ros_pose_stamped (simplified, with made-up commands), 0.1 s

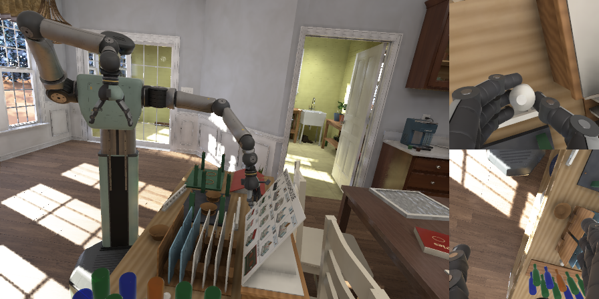R 407 52 508, 0 0 -100, 0 100 0, 126, tips 0 -75 145, 23 74 147, 0 74 147, -23 74 147. L 466 704 125, 22 11 -97, 76 -64 10, 15, tips 0 16 145, 23 -12 146, 0 -17 147, -23 -18 145. Base. Camera 1508 234 709, -93 26 -27, 25 96 9
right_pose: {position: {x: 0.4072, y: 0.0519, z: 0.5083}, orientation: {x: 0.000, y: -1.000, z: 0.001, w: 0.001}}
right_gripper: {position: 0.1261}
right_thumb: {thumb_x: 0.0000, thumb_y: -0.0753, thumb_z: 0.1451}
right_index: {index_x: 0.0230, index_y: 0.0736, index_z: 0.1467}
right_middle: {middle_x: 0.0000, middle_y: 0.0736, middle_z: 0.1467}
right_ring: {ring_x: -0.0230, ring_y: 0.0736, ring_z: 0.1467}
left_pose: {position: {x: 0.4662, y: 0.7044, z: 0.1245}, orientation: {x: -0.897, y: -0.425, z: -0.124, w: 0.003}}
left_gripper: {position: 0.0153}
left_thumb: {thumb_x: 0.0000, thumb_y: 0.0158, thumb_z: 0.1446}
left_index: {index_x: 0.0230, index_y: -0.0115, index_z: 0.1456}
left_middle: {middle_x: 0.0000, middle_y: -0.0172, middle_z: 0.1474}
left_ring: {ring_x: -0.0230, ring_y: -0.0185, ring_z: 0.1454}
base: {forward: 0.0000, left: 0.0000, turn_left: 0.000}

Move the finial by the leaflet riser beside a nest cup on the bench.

right_pose: {position: {x: 0.4076, y: 0.0519, z: 0.5079}, orientation: {x: -0.001, y: -1.000, z: 0.001, w: 0.000}}
left_pose: {position: {x: 0.4640, y: 0.6629, z: 0.1598}, orientation: {x: -0.827, y: -0.558, z: -0.067, w: -0.005}}
left_gripper: {position: 0.0002}
left_thumb: {thumb_x: 0.0000, thumb_y: 0.0058, thumb_z: 0.1406}
left_index: {index_x: 0.0230, index_y: -0.0086, index_z: 0.1447}
left_middle: {middle_x: 0.0000, middle_y: -0.0052, middle_z: 0.1434}
left_ring: {ring_x: -0.0230, ring_y: -0.0165, ring_z: 0.1444}
